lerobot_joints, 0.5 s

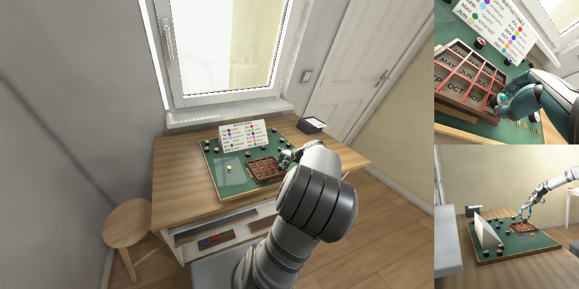R joints 36 4 -17 113 41 38 -66, 382 -289 71, 3 -1 -100, 97 -25 3, 21, tips 12 22 104, 18 57 105, 3 55 105. Torso joints 385. Base. Camera 22 134 569, 75 -22 -63, -28 -96 0
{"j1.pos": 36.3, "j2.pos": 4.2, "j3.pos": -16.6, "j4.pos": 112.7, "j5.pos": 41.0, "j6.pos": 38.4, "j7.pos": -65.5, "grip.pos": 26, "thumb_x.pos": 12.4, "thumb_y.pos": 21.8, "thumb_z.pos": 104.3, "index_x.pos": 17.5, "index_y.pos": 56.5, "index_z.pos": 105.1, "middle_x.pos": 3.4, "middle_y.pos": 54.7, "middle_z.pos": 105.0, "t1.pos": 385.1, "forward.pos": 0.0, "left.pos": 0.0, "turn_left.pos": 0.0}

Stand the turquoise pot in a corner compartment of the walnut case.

{"j1.pos": 36.7, "j2.pos": 5.4, "j3.pos": -16.4, "j4.pos": 114.3, "j5.pos": 43.9, "j6.pos": 36.6, "j7.pos": -68.9, "grip.pos": 8, "thumb_x.pos": 13.5, "thumb_y.pos": 36.2, "thumb_z.pos": 100.3, "index_x.pos": 17.1, "index_y.pos": 47.1, "index_z.pos": 102.3, "middle_x.pos": 3.7, "middle_y.pos": 50.4, "middle_z.pos": 103.5, "t1.pos": 385.1, "forward.pos": 0.0, "left.pos": 0.0, "turn_left.pos": 0.0}
